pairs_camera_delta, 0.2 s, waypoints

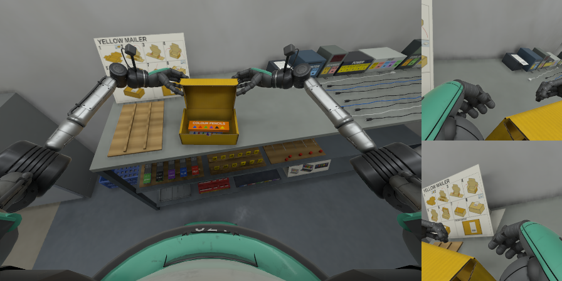R 100 -214 561, -86 43 26, -22 -78 58, 66, tips 15 6 125, 21 87 126, 4 87 126, -12 88 121, -27 90 109. L -105 -215 562, 86 44 25, -23 78 -58, 67, tips 15 -6 125, 21 -88 126, 4 -88 125, -12 -88 121, -28 -90 109. Base. Head 0 50. Camera 1360, 0 -59 -80

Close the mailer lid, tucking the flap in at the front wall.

R: position x=-4 y=+0 z=+0 rotation rx=+0.0 ry=+0.1 rz=+0.1 grip=-1 thumb thumb_x=+4 thumb_y=+2 thumb_z=+0 index index_x=+0 index_y=+1 index_z=+1 middle middle_x=+0 middle_y=+0 middle_z=-1 ring ring_x=+0 ring_y=+0 ring_z=+0 | L: position x=+0 y=+0 z=+0 rotation rx=+0.0 ry=-0.1 rz=-0.2 grip=-1 thumb thumb_x=+2 thumb_y=-1 thumb_z=+0 index index_x=+0 index_y=+0 index_z=+0 middle middle_x=+0 middle_y=-1 middle_z=+0 ring ring_x=+0 ring_y=+0 ring_z=+0 little little_x=+0 little_y=+0 little_z=+0 | base forward=+0 left=+0 turn_left=+0.0 | head pan=+0.1 tilt=-0.1
